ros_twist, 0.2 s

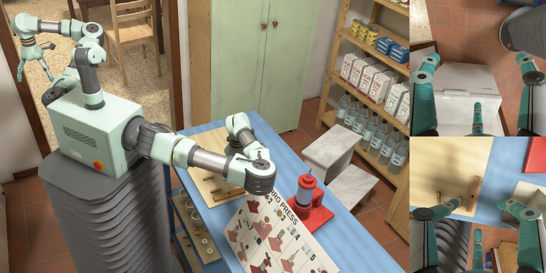R 293 -403 159, 0 0 -100, -79 -61 0, 78, tips 0 -47 147, 40 24 146, -41 24 147. L 223 562 348, 0 0 -100, 0 -100 0, 142, tips 0 82 147, 71 -41 147, -71 -41 147. Base. Camera -704 -867 1246, 66 40 -64, 51 -86 -1

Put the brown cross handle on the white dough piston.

right_twist: {linear: {x: -0.004, y: 0.034, z: -0.190}, angular: {x: -0.01, y: 0.01, z: 0.61}}
right_gripper: {position: 0.078}
right_thumb: {thumb_x: 0.000, thumb_y: 0.000, thumb_z: 0.000}
right_index: {index_x: 0.000, index_y: 0.000, index_z: 0.000}
right_middle: {middle_x: 0.000, middle_y: 0.000, middle_z: 0.000}
left_twist: {linear: {x: 0.000, y: 0.000, z: 0.000}, angular: {x: 0.00, y: 0.00, z: 0.00}}
left_gripper: {position: 0.142}
left_thumb: {thumb_x: 0.000, thumb_y: 0.000, thumb_z: 0.000}
left_index: {index_x: 0.000, index_y: 0.000, index_z: 0.000}
left_middle: {middle_x: 0.000, middle_y: 0.000, middle_z: 0.000}
cmd_vel: {linear: {x: 0.000, y: 0.000}, angular: {z: 0.00}}
